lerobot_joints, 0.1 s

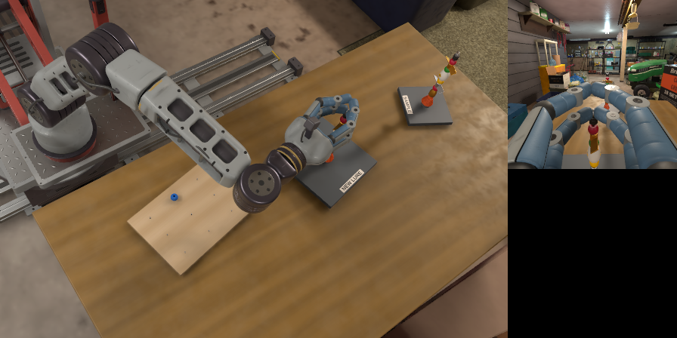R joints -15 32 71 95 86 -13, 863 414 215, -18 98 7, 98 17 1, 0, tips 18 -7 147, 18 6 147, -18 8 147, -18 -7 147. Torso joints 70. Camera 1207 -160 1011, -35 37 -86, 58 81 11
{"j1.pos": -15.4, "j2.pos": 31.7, "j3.pos": 70.6, "j4.pos": 95.0, "j5.pos": 85.7, "j6.pos": -13.2, "grip.pos": 0, "thumb_x.pos": 18.4, "thumb_y.pos": -6.6, "thumb_z.pos": 146.5, "index_x.pos": 18.4, "index_y.pos": 5.6, "index_z.pos": 146.8, "middle_x.pos": -18.4, "middle_y.pos": 8.4, "middle_z.pos": 147.1, "ring_x.pos": -18.4, "ring_y.pos": -6.6, "ring_z.pos": 146.8, "t1.pos": 69.6}

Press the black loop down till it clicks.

{"j1.pos": -15.4, "j2.pos": 32.0, "j3.pos": 71.1, "j4.pos": 94.6, "j5.pos": 85.6, "j6.pos": -13.5, "grip.pos": 0, "thumb_x.pos": 18.4, "thumb_y.pos": -3.6, "thumb_z.pos": 144.6, "index_x.pos": 18.4, "index_y.pos": 0.0, "index_z.pos": 143.9, "middle_x.pos": -18.4, "middle_y.pos": 2.4, "middle_z.pos": 144.7, "ring_x.pos": -18.4, "ring_y.pos": -0.1, "ring_z.pos": 144.9, "t1.pos": 69.3}
